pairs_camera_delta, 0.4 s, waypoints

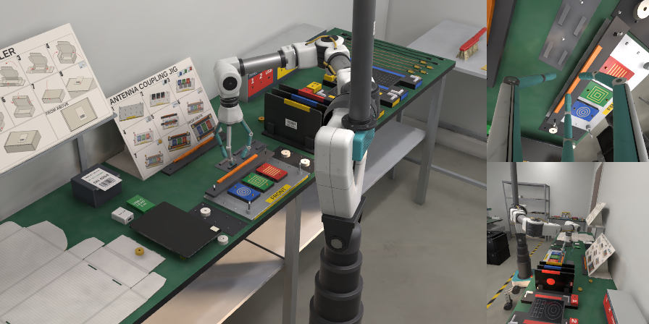R -34 -15 2398, 5 86 52, 79 28 -55, 53, tips 0 -35 199, 28 16 199, -28 16 199. Base. Camera 1368, 0 -84 -55

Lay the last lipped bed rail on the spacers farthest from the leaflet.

position x=-127 y=-65 z=+110 rotation rx=+2.2 ry=-1.5 rz=+2.3 grip=+6 thumb thumb_x=+0 thumb_y=-2 thumb_z=+1 index index_x=+3 index_y=+2 index_z=+1 middle middle_x=-3 middle_y=+2 middle_z=+1 | base forward=+0 left=+0 turn_left=+0.0
